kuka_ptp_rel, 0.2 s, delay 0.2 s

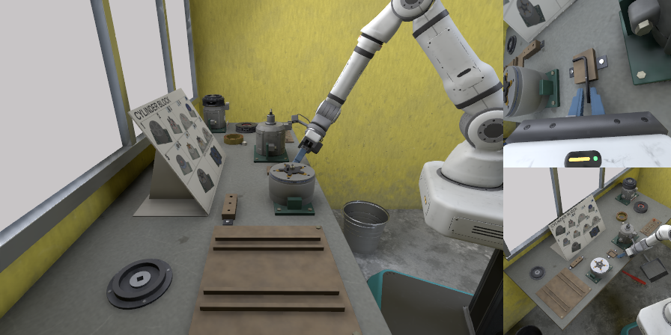R joints 2 32 123 86 38 85, 566 125 15, 31 61 -73, 36 -78 -51, 12. Torso joints 435. Base. Camera 321 922 369, 42 -81 -40, -89 -45 -1

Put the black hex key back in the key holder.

PTP_REL {A1 0.88, A2 -1.54, A3 0.58, A4 -1.88, A5 0.65, A6 1.38}
GRIP(12.9)
